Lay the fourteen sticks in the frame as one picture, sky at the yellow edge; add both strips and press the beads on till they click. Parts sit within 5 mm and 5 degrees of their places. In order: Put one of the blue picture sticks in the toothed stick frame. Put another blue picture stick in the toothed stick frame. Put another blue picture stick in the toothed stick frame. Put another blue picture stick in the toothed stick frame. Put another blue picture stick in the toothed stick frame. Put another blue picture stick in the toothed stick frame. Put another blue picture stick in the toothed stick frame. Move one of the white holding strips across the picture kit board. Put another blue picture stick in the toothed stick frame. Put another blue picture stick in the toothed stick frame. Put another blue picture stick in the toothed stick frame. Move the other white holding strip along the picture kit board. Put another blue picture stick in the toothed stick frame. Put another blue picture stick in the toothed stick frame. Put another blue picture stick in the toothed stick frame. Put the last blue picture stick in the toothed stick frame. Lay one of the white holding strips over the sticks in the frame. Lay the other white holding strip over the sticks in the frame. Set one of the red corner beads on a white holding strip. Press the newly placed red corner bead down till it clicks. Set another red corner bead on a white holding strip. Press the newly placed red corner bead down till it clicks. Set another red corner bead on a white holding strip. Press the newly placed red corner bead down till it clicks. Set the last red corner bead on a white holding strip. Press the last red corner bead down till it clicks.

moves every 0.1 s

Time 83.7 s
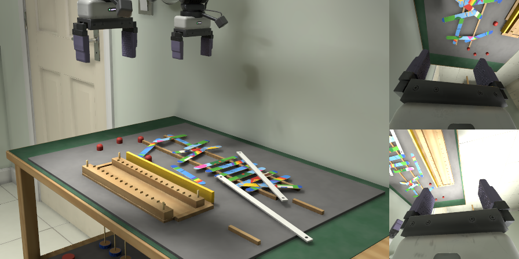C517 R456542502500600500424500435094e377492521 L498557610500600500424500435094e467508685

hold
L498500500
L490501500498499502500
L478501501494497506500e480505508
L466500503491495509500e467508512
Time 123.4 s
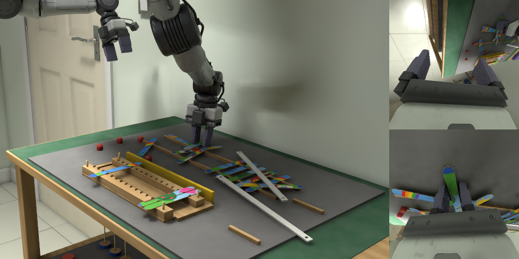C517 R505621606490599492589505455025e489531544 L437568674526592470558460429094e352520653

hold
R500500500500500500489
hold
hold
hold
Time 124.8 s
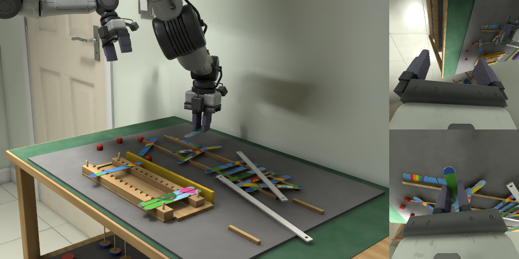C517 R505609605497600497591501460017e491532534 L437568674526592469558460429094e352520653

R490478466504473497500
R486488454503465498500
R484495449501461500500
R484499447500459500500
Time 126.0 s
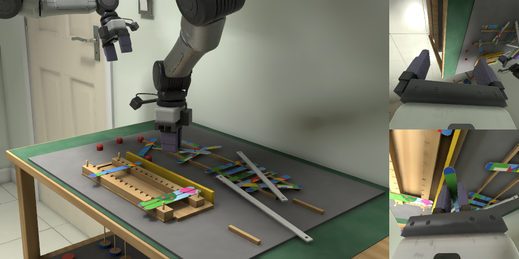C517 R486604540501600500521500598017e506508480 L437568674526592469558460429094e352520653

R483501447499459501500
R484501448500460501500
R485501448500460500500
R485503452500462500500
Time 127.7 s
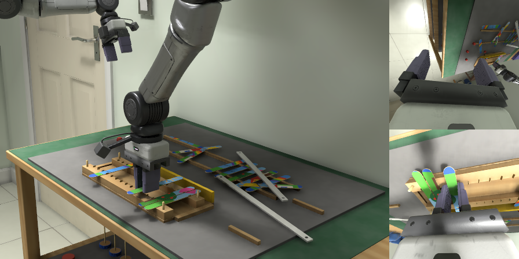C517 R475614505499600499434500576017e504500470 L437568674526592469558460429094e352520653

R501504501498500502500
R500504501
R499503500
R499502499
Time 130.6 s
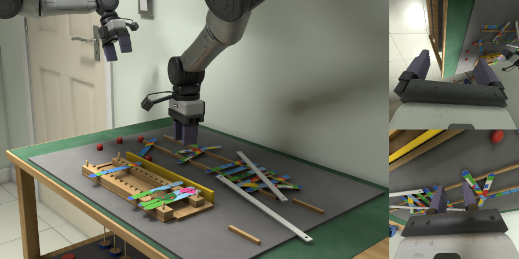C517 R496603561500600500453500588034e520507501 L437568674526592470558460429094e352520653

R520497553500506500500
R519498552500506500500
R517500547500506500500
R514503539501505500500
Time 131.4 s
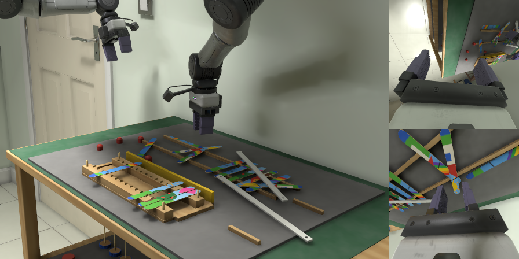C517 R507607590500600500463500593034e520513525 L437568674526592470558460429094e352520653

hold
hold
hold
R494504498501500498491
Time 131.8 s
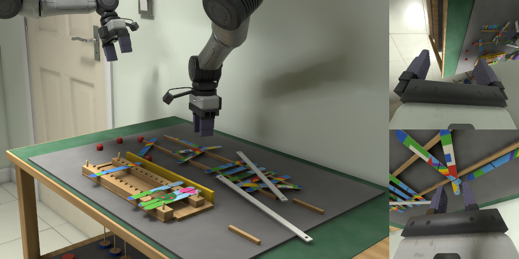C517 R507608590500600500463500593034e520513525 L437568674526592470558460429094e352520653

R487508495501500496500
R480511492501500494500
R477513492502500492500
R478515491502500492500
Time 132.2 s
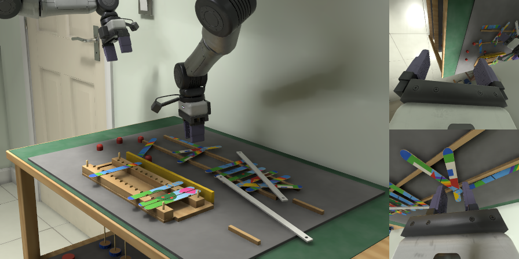C517 R499612587509600502463502593034e515517524 L437568674526592470558460429094e352520653

R481516492502500493500
R490514496
R497511499
R501508500500500499500
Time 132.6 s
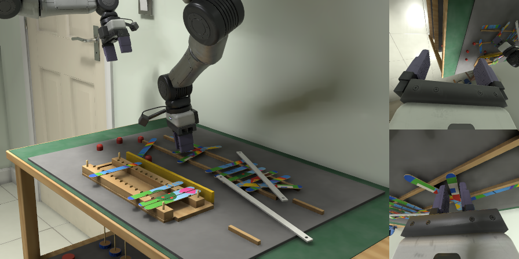C517 R494618585515599504463502593025e509522523 L437568674526592470558460429094e352520653

R501505500
R500503500
hold
hold
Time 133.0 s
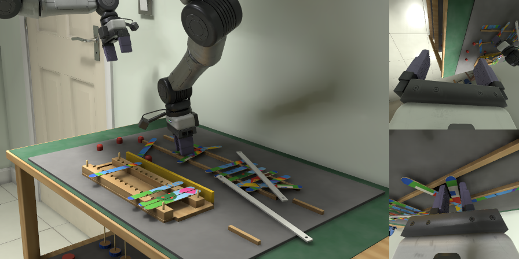C517 R494620585516599504463503593025e509522524 L437568674526592470558460429094e352520653

R500500500500500500489
hold
hold
hold
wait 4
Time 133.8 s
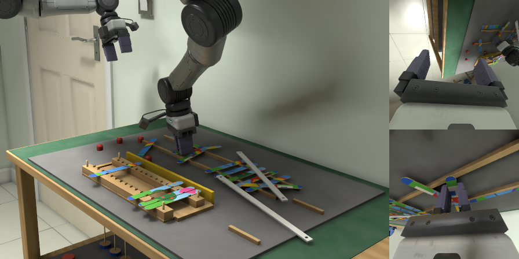C517 R494620585516599504463503593017e509522524 L437568674526592470558460429094e352520653

R499493499500500501500
R499484499499500503500
R499475499498500506500
R497469496498499509500
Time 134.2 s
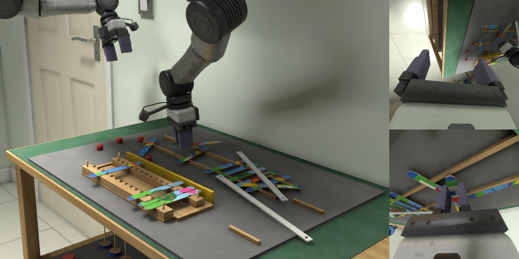C517 R494614585512599502463502593017e512520522 L437568674526592469558460429094e352520653

R491471480498497510500
R486479463498495508500
R482489452498494504500
R481496450499494502500
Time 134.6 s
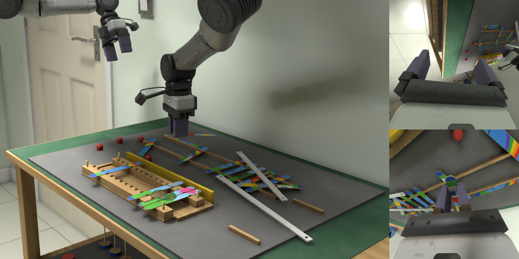C517 R489604572501600500457500590017e517513509 L437568674526592469558460429094e352520653

R480499450500494501500
R481500450500494500500
R481501449500493500500
R481501450500493500500
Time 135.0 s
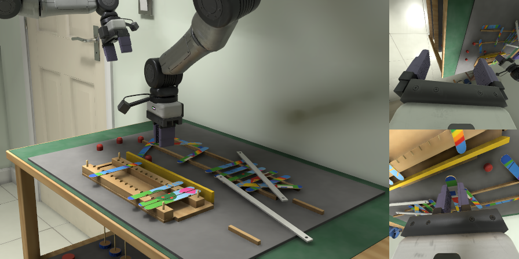C517 R480604550501600500449500586017e514509493 L437568674526592469558460429094e352520653

R481500450500494500500
R482500451500494500500
R482501450500493500500
R482501451500493500500
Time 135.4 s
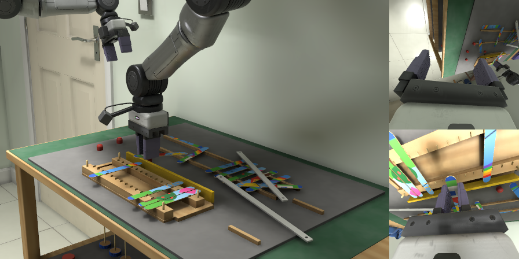C517 R472604528500600500441500580017e509504479 L437568674526592469558460429094e352520653

R483503456500494499500e490490478
R486507463501496498500
R491512475503497497500
R495515486504498495500
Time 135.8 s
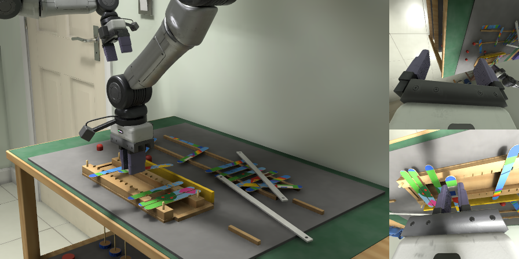C517 R466607512503600503435500576017e504501471 L437568674526592469558460429094e352521653

R499514495504499495500
R500512499504500496500
R501510501503500497500
R501507501502500498500
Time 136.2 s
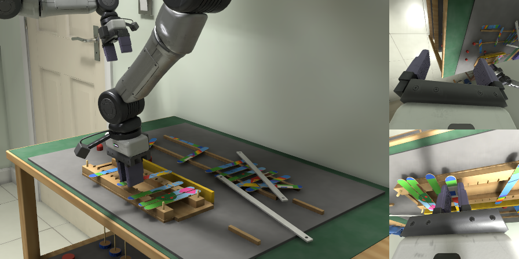C517 R466612511509599508434500575017e500504470 L437568674526592469558460429094e352521653

hold
R500501500
hold
hold
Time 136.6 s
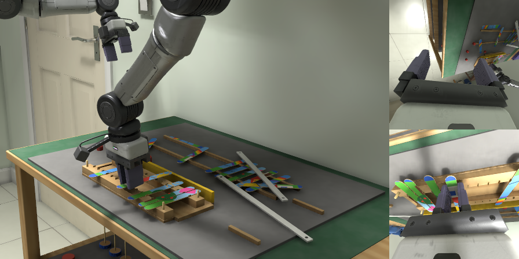C517 R466613511510599509434500575017e500505471 L437568674526592470558460429094e352521653

R501501501499500501500
R502502501498500502500
R502503501
R500504500
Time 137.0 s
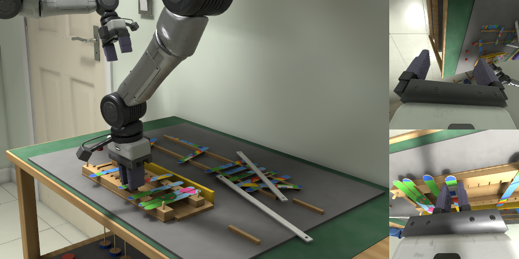C517 R467614511508599507434500575017e501505472 L437568674526592470558460429094e352521653

hold
R500502500
hold
R500501500
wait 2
R500500500500500500510
R500500500500500500506
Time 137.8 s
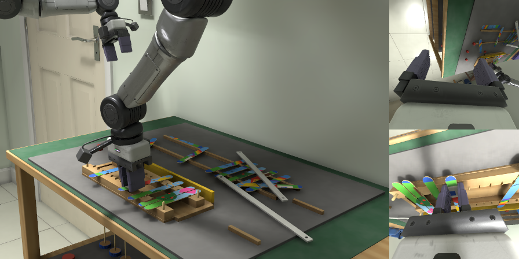C517 R467615511508599507434500575017e500506472 L437568674526592470558460429094e352521653

hold
hold
hold
hold
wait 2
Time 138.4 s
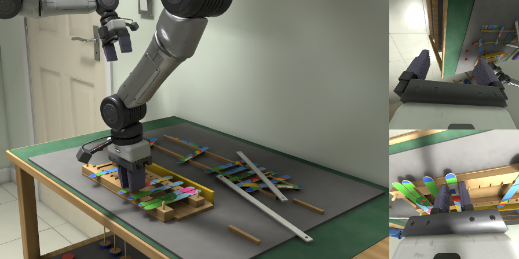C517 R467615511508599507434500575023e500506472 L437568674526592470558460429094e352521653

R499493500498500502500
R500486501496500504500
R505482509496499505500
R511482520496498505511
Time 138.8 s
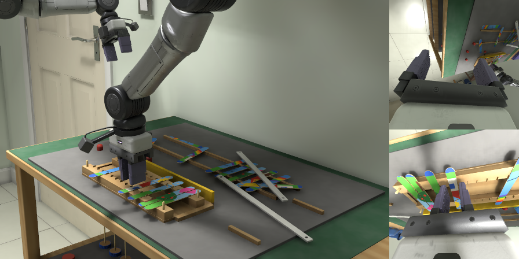C517 R467611512505600504434500575023e504503472 L437568674526592469558460429094e352521653

R517486534497496503500
R521491543498495502500
R523495548499494501500
R525496548500494500500
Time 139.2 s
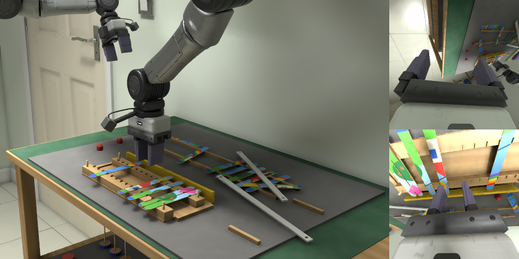C517 R476606530500600500429500570034e513504483 L437568674526592470558460429094e352521653

R525497547500495500500
R525497548500495500500
R524497549500494500500
R524496548500494500500e518499541
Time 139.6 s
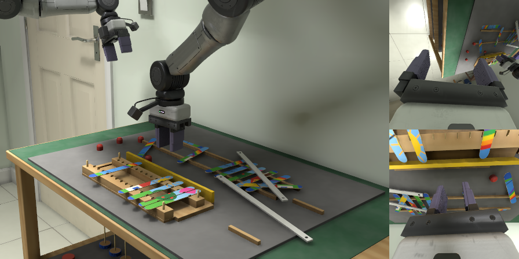C517 R486604551500600500423500564034e521505498 L437568674526592470558460429094e352521653

R524497547500495500500
R524497548500495500500
R524497548500494500500
R524498547500494500500
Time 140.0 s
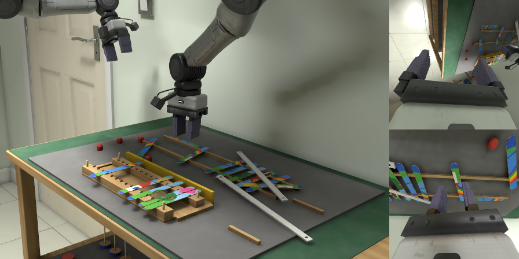C517 R497603571500600500418500557034e527504516 L437568674526592470558460429094e352520653

R521501541500495500500
R517504533500496500500
R510508520
R505511509
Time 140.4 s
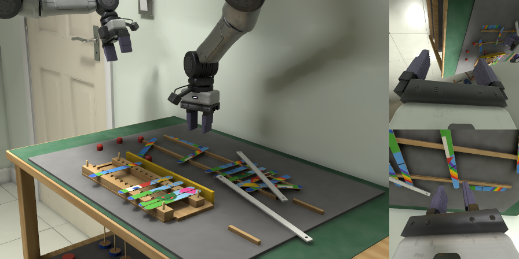C517 R504605586500600499415500552034e528504529 L437568674526592470558460429094e352520653

R501511502
R500508500
R500504500
hold
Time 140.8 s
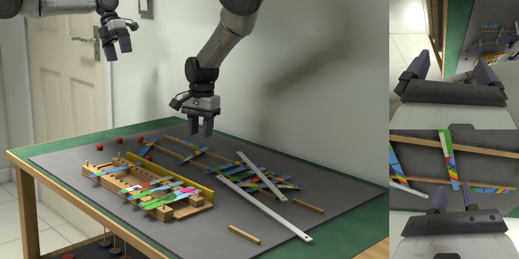C517 R505608586500600500415500553034e527506531 L437568674526592470558460429094e352520653

hold
R496506494501500500491
R493512489
R490518484
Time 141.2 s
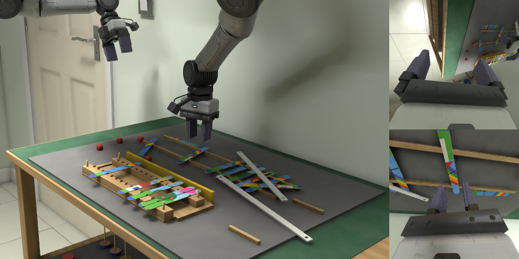C517 R504610585500600500415500552034e525507529 L437568674526592470558460429094e352520653

R490521483
R493519488
R496515494
R500510499
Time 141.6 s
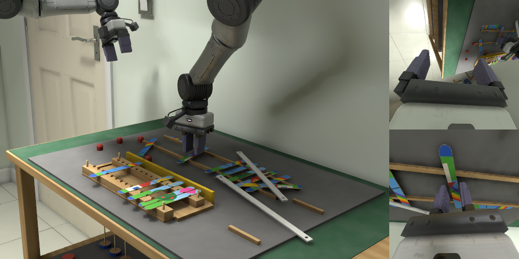C517 R500619579500600500415500553025e521512528 L437568674526592469558460429094e352520653

R500506500
R500503500
hold
hold
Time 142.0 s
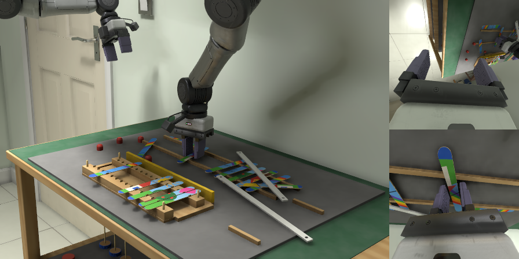C517 R500620579500600500415500552025e520513529 L437568674526592470558460429094e352520653

R500500500500500500489
hold
hold
hold
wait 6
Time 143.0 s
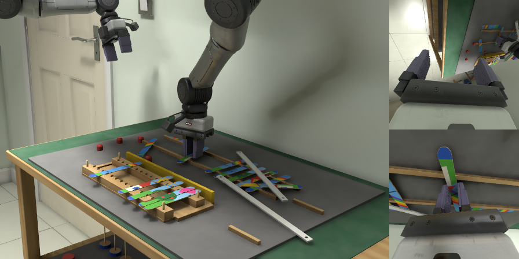C517 R500620579500600500415500552017e520513529 L437568674526592470558460429094e352520653

R500493500
R500485500
R501476500
R498470497
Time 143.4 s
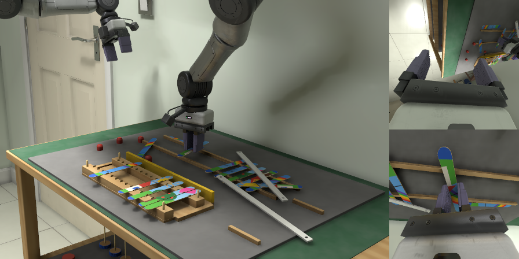C517 R500615579500600501415500552017e523510526 L437568674526592469558460429094e352520653

R490470484499503500500
R481476470499505500500
R475486460500506500500
R473495456500507500500
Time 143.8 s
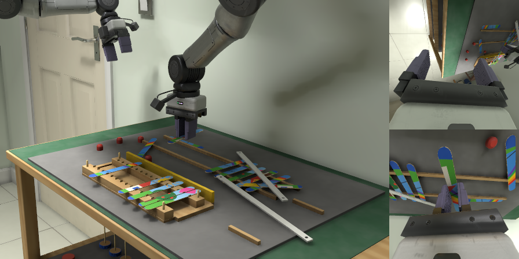C517 R494604568500600500418500557017e525506514 L437568674526592469558460429094e352520653

R472500455500507500500
R472500456500507500500
R472500455500507500500
R473500456500507500500
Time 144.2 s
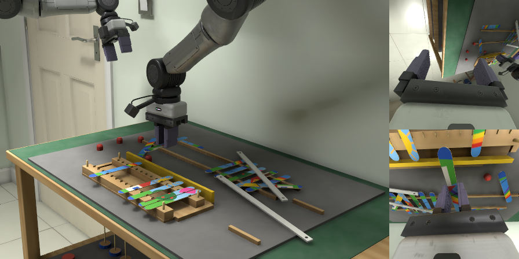C517 R482604549500600500425500566017e519506497 L437568674526592469558460429094e352520653

R472501456500507500500
R473502457500507500500
R476505462500506500500
R481508468500505501500
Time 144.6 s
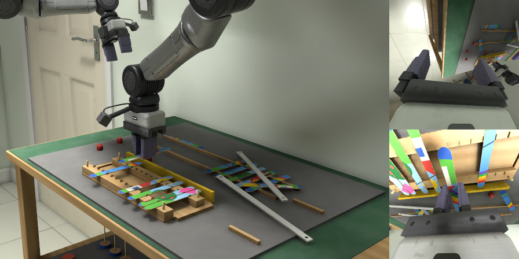C517 R470605531501600500432500573017e511506483 L437568674526592469558460429094e352520653

R487512479500503501500
R493514489500502500500
R497514497
R500512499
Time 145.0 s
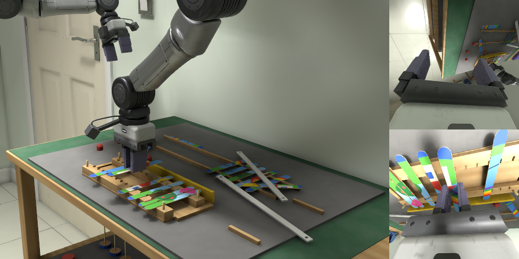C517 R466610525500600501434500576017e507508481 L437568674526592470558460429094e352520653

R501509499
R500506500
R499504501
hold
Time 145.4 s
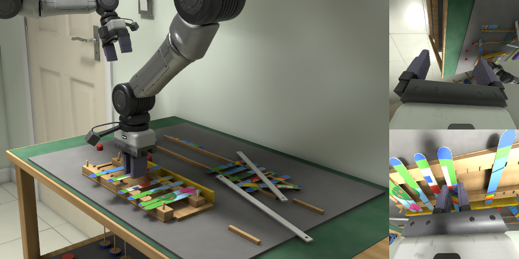C517 R466613525500600500434500576017e506509482 L437568674526592470558460429094e352520653

hold
hold
R501502500
R501505500
R500507500
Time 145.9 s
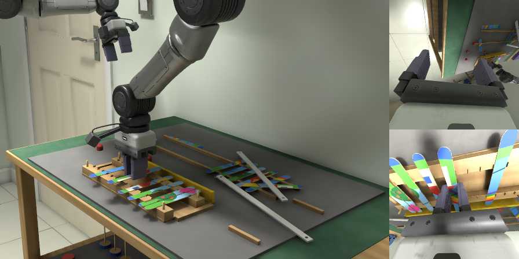C517 R466614525500600500434500575017e506510483 L437568674526592470558460429094e352520653

R500506500
R500504500
R500503500
hold
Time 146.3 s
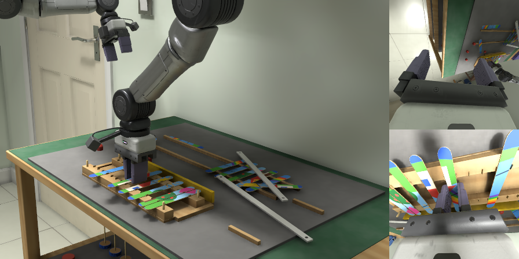C517 R467616525500600500434500576017e505511484 L437568674526592470558460429094e352520653

hold
hold
R500500500500500500506
hold
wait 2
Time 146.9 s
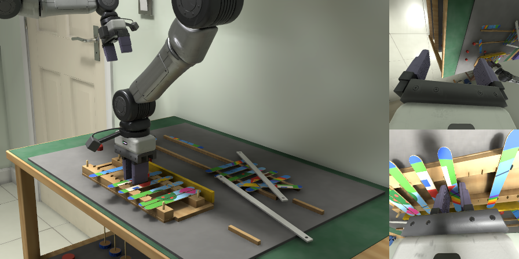C517 R466617525500600500434500576023e505511484 L437568674526592470558460429094e352520653

hold
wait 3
R500492500
R500484501
R501479510499497500500
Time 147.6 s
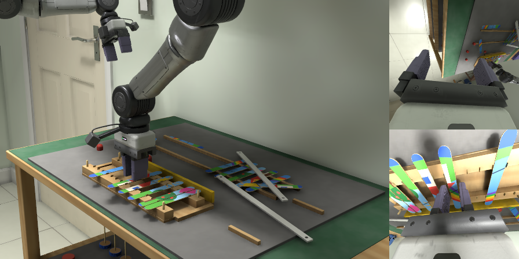C517 R466613525500600500434500575023e506509482 L437568674526592469558460429094e352520653

R501478524500494500511
R501484541500491500500
R501490550500489500500
R501494556500487500500
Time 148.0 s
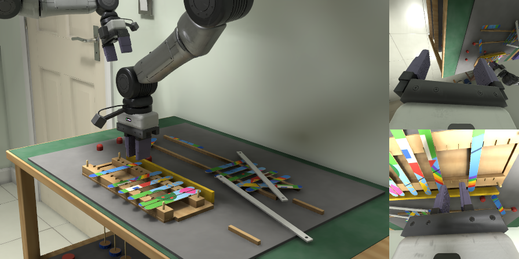C517 R467606540500600500426500567025e511511492 L437568674526592470558460429094e352520653

R501496556500487500500e512512552
R501497556500487500500
R501497556500487500500
R501497556500487500500
